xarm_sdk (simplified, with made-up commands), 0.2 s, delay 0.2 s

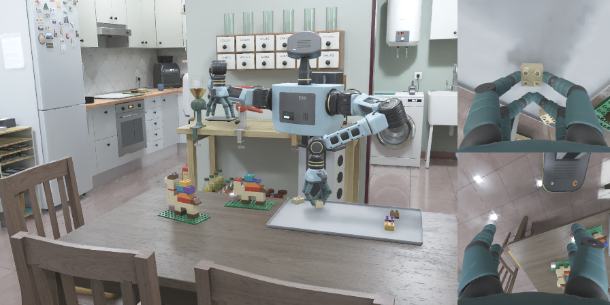R 292 -318 334, 0 0 -100, 0 100 0, 112, tips 19 -66 131, 19 66 131, -19 66 131, -19 -66 131. L 370 262 39, 0 0 -100, 80 -60 0, 24, tips 18 17 131, 19 -23 131, -19 -6 127, -19 4 127. Camera 1879 1183 609, -72 -66 -21, -67 74 -2
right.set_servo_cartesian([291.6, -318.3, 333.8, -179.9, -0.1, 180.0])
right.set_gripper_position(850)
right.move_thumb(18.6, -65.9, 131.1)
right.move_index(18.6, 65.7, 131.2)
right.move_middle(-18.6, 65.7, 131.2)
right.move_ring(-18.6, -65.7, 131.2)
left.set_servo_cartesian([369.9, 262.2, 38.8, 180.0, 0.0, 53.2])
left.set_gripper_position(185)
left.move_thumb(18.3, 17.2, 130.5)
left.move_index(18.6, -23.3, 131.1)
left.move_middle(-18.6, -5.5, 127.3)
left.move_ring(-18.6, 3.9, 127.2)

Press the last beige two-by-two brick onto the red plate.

right.set_servo_cartesian([291.7, -318.5, 333.9, -179.9, -0.1, 180.0])
right.move_thumb(18.6, -65.8, 131.2)
left.set_servo_cartesian([404.6, 193.1, 108.5, 179.9, 0.0, 68.1])
left.set_gripper_position(73)
left.move_thumb(18.4, -14.2, 113.3)
left.move_index(18.6, 22.7, 102.1)
left.move_middle(-18.6, 24.9, 102.8)
left.move_ring(-18.6, -27.2, 101.7)
